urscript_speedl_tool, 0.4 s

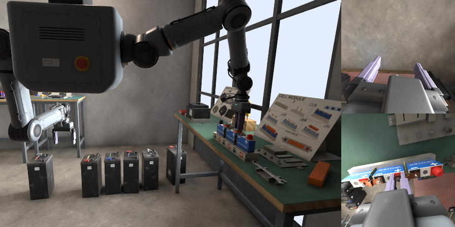R 340 236 965, 0 100 0, 20 0 -98, 16. L -629 424 1188, 0 100 0, 100 0 6, 94. Base. Camera 1175, 1 19 98, 100 -3 0

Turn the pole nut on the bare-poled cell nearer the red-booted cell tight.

speedl(in_tool([-0.005, -0.014, -0.006, 0.00, 0.00, -1.93]), a=5) # right
rq_move(212) # right
speedl(in_tool([0.000, 0.000, 0.000, 0.00, 0.00, 0.00]), a=5) # left
rq_move(0) # left
set_base([0.000, 0.000, 0.000])
